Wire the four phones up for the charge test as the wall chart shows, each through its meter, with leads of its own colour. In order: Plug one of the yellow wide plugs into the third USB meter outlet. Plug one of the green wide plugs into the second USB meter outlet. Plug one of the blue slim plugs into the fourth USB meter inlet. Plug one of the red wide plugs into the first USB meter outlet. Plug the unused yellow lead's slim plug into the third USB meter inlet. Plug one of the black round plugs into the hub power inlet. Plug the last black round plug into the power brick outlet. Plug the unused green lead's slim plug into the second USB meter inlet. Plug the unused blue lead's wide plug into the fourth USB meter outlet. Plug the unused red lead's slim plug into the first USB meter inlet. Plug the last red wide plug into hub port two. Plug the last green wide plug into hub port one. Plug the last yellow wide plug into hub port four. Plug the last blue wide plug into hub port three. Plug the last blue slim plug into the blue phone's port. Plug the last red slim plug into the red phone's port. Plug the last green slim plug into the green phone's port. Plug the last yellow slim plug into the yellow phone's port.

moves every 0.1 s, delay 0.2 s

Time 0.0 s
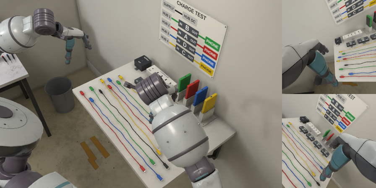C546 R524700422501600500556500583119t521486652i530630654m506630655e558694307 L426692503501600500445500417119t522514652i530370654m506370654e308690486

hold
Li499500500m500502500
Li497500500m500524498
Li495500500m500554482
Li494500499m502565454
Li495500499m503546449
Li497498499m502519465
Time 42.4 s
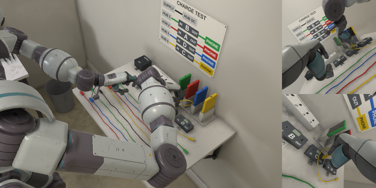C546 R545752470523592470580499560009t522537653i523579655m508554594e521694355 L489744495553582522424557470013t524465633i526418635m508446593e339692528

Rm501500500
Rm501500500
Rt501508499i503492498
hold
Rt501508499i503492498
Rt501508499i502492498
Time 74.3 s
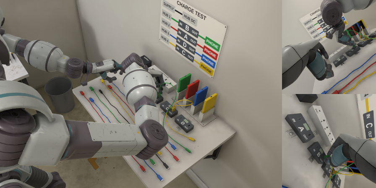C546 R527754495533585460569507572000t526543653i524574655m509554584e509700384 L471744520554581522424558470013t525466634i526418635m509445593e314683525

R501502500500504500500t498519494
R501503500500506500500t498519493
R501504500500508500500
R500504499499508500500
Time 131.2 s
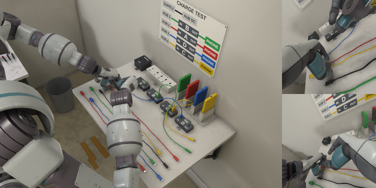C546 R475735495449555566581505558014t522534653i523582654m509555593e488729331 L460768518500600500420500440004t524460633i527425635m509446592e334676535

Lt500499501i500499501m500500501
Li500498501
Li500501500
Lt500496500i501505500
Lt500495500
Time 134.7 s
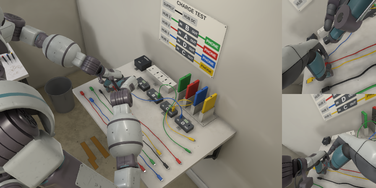C546 R475735495449555566581505558014t522534653i523582654m509555593e489729331 L464765517500600501420501440011t524464633i526420635m509445593e338676536

L486487514
R500500500 L491493509
L497497504
hold
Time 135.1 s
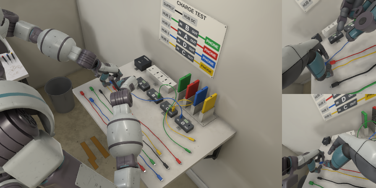C546 R475735495449555566581505558014t522534653i523582654m509555593e489729331 L459760522500600501420501440011t524464633i526420635m509445593e332671536

hold
hold
hold
L506506497500508500500
L511512493500514500500e508500502
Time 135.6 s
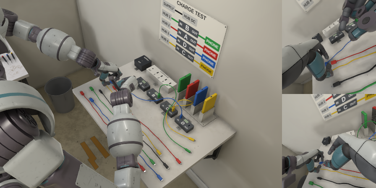C546 R475735495449555566581505558014t522534653i523582654m509555593e489729331 L459760522500600500420500440011t524464633i526420635m509445593e331671536

L511517493500513500500e510502501
L507517496500508500500
L503515498500504500500
L500512499
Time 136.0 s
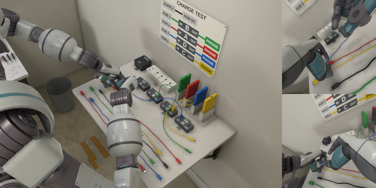C546 R475735495449555566581505558014t522534653i523582654m509555593e489729331 L463764520500600501413500451011t524464633i526420635m509445593e334671537

hold
L500502500
hold
hold
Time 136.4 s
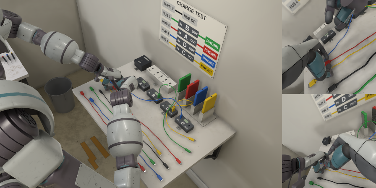C546 R475735495449555566581505558014t522534653i523582654m509555593e489729331 L463768520500600501411500455011t524464633i526420635m509445593e335673536

Lt500498500i500502500
Lt500495500i500505500
hold
Li500505500
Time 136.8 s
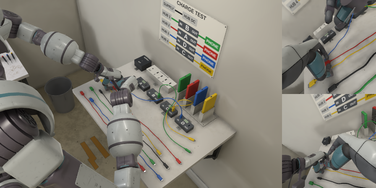C546 R475735495449555566581505558014t522534653i523582654m509555593e489729331 L463768520500600501411500455008t524462633i526422635m509445593e335673536

Lt500498500i500505500
Li500505500
Lt500502500i500501500
Lt500499499i500502498m500500499
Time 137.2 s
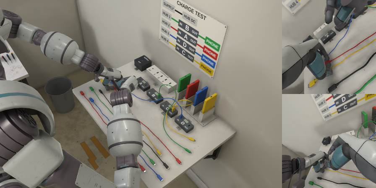C546 R475735495449555566581505558014t522534653i523582654m509555593e489729331 L463768520500600501411500454002t524459633i527427636m509445593e335673536

Lt501497498i501503497m500501496
Lt501495498i501504498
L500499500m500500496
L500494500t501495498i501505498m500500496
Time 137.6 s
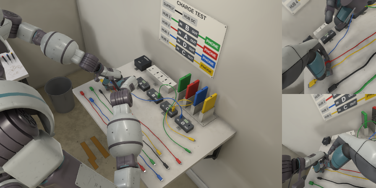C546 R475735495449555566581505558014t522534653i523582654m509555593e489729331 L463768520500600501411500454002t524459633i527428635m509446590e335673536

L502490501m500500496
L512489506t501495498m500500496
L522493511m500500496
L528499514
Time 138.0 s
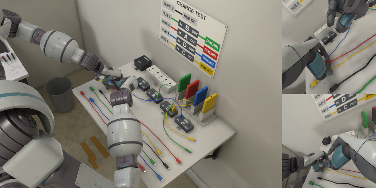C546 R475735495449555566581505558014t522534653i523582654m509555593e489729331 L464766520500600501411500454002t524459633i527428635m509446585e335672536

L527503514m500500497e524504502
L518508509
L507510504m500499498
L500508500
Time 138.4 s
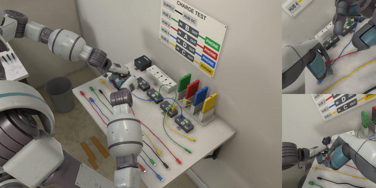C546 R475735495449555566581505558014t522534653i523582654m509555593e489729331 L475766526500600500411500454002t524459633i527428635m509446580e345674537

hold
L500500500
hold
Lt500496499i500504499m500499499
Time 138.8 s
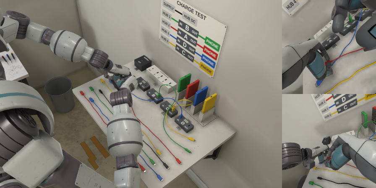C546 R475735495449555566581505558014t522534653i523582654m509555593e489729331 L475768526500600501411500454002t524459633i527428635m509445579e345675537

Lt500499500i500501500m500500499
Lt500501500i500499500m500501500
Lm500501501
L500501500t500502500i500498500
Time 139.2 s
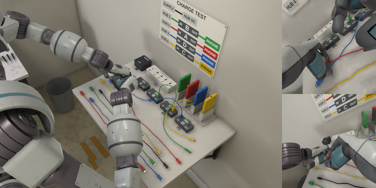C546 R475735495449555566581505558014t522534653i523582654m509555593e489729331 L475768526500600501411500454002t524459633i527428635m509445579e345675537

hold
Lt500503500i500497500
Lt500504500i499494500m500500504
Lt500503500m500500507
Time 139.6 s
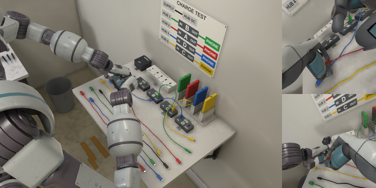C546 R475735495449555566581505558014t522534653i523582654m509555593e489729331 L475768526500600501411500454005t524461633i527426635m509445580e345675537

Lm500501509
Lm500500507
Lm500500506
L500499500
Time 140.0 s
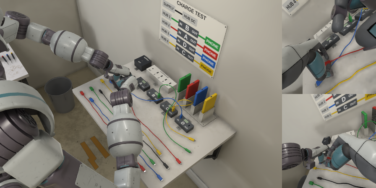C546 R475735495449555566581505558014t522534653i523582654m509555593e489729331 L475768526500600501411500454010t524464633i526420635m509446589e345675537

L500492501
L499485503
L496479509
L493479512
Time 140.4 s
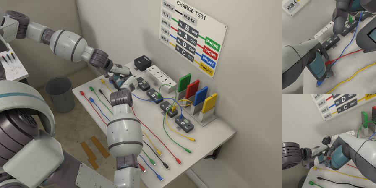C546 R475735495449555566581505558014t522534653i523582654m509555593e489729331 L475766526500600501411500454010t524464633i526420635m509446592e345675537

L494486510
hold
hold
hold
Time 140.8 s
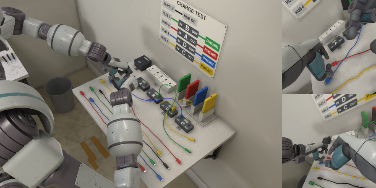C546 R475735495449555566581505558014t522534653i523582654m509555593e489729331 L473759530500600501411500454010t524464633i526420635m509446592e341670538

L501499500
hold
hold
hold
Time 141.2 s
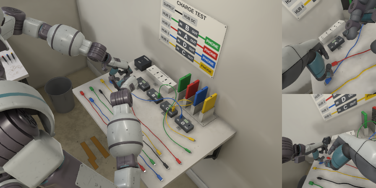C546 R475735495449555566581505558014t522534653i523582654m509555593e489729331 L473759530500600501411500454010t524464633i526420635m509446592e341670538

R501504499500507500500 L500509500500504500500
R502507499500514500500 L500517500500508500500
R501509499500517500500 L499520499500507500500e503503500
R502507500501517499500 L500515500e503502500
R501505499500511499500 L500511500
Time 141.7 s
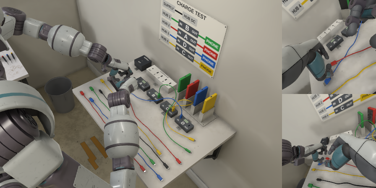C546 R476737495457555571587505549014t522534653i523582654m509555593e477736332 L473764530500600501408500461010t524464633i526420635m509446592e342671538

R501502500500505499500 L500509500
L500505501
R500502500
hold
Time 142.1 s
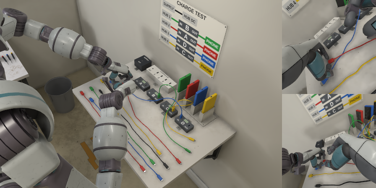C546 R477738495467555576593504538014t522534653i523582654m509555593e469740333 L473768530500600501408500462010t524464633i526420635m509446592e343672538

hold
hold
hold
hold
